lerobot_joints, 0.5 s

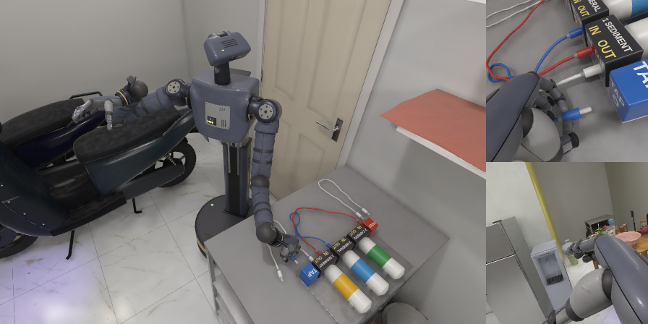R joints 55 55 -17 143 18 -108 106, 495 -315 499, 88 17 -43, 34 -87 35, 96, tips 15 -12 123, 21 106 124, 4 106 125, -13 107 122, -28 104 102. L joints 28 4 21 79 -45 -112 124, 479 477 23, 22 24 -95, 88 -46 8, 3, tips 18 -34 106, 19 -59 108, 7 -45 63, -10 -43 56, -22 -42 51. Torso joints 774. Camera 1071 480 1058, -69 -26 -67, -36 93 1
{"right_j1.pos": 54.5, "right_j2.pos": 54.8, "right_j3.pos": -17.4, "right_j4.pos": 143.0, "right_j5.pos": 18.4, "right_j6.pos": -108.1, "right_j7.pos": 106.4, "right_grip.pos": 100, "right_thumb_x.pos": 14.9, "right_thumb_y.pos": -12.0, "right_thumb_z.pos": 123.1, "right_index_x.pos": 21.1, "right_index_y.pos": 105.6, "right_index_z.pos": 124.2, "right_middle_x.pos": 3.9, "right_middle_y.pos": 106.3, "right_middle_z.pos": 125.3, "right_ring_x.pos": -12.5, "right_ring_y.pos": 106.7, "right_ring_z.pos": 121.6, "right_little_x.pos": -28.1, "right_little_y.pos": 104.4, "right_little_z.pos": 102.2, "left_j1.pos": 28.2, "left_j2.pos": 4.0, "left_j3.pos": 21.2, "left_j4.pos": 78.7, "left_j5.pos": -44.8, "left_j6.pos": -111.9, "left_j7.pos": 123.9, "left_grip.pos": 3, "left_thumb_x.pos": 17.9, "left_thumb_y.pos": -34.2, "left_thumb_z.pos": 105.6, "left_index_x.pos": 19.3, "left_index_y.pos": -58.7, "left_index_z.pos": 107.7, "left_middle_x.pos": 6.7, "left_middle_y.pos": -44.8, "left_middle_z.pos": 62.6, "left_ring_x.pos": -10.4, "left_ring_y.pos": -43.2, "left_ring_z.pos": 56.1, "left_little_x.pos": -22.1, "left_little_y.pos": -41.9, "left_little_z.pos": 50.9, "t1.pos": 774.1}

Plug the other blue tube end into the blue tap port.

{"right_j1.pos": 54.5, "right_j2.pos": 54.8, "right_j3.pos": -17.3, "right_j4.pos": 143.0, "right_j5.pos": 18.5, "right_j6.pos": -108.0, "right_j7.pos": 106.5, "right_grip.pos": 100, "right_thumb_x.pos": 14.9, "right_thumb_y.pos": -12.0, "right_thumb_z.pos": 123.1, "right_index_x.pos": 21.1, "right_index_y.pos": 105.6, "right_index_z.pos": 124.3, "right_middle_x.pos": 3.9, "right_middle_y.pos": 106.3, "right_middle_z.pos": 125.3, "right_ring_x.pos": -12.6, "right_ring_y.pos": 106.7, "right_ring_z.pos": 121.6, "right_little_x.pos": -28.1, "right_little_y.pos": 104.3, "right_little_z.pos": 102.2, "left_j1.pos": 31.9, "left_j2.pos": 7.2, "left_j3.pos": 22.3, "left_j4.pos": 71.7, "left_j5.pos": -43.5, "left_j6.pos": -108.5, "left_j7.pos": 123.4, "left_grip.pos": 0, "left_thumb_x.pos": 18.8, "left_thumb_y.pos": -37.2, "left_thumb_z.pos": 104.6, "left_index_x.pos": 18.3, "left_index_y.pos": -55.8, "left_index_z.pos": 106.7, "left_middle_x.pos": 6.6, "left_middle_y.pos": -44.8, "left_middle_z.pos": 62.6, "left_ring_x.pos": -10.5, "left_ring_y.pos": -43.4, "left_ring_z.pos": 55.9, "left_little_x.pos": -21.4, "left_little_y.pos": -41.0, "left_little_z.pos": 51.5, "t1.pos": 774.2}
